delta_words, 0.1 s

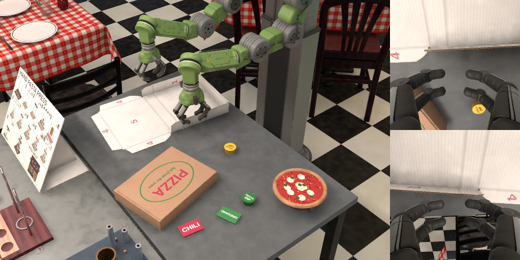R -231 1171 1812, 0 100 0, -83 0 -56, 34, tips 18 -25 131, 18 25 131, -18 25 131, -18 -25 130. L -47 1162 1485, 0 100 0, 91 0 42, 34, tips 18 25 131, 18 -25 130, -18 -25 130, -18 24 130. Base. Camera 1241, -2 63 77, 100 3 0

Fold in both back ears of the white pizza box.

R left 3 down 2 near 2 tipaway 0 open 1t500499500i500500500m500500500r500500500 L left 3 down 2 near 2 tipaway 0 open 1t500500500i500500500m500500500r500500500
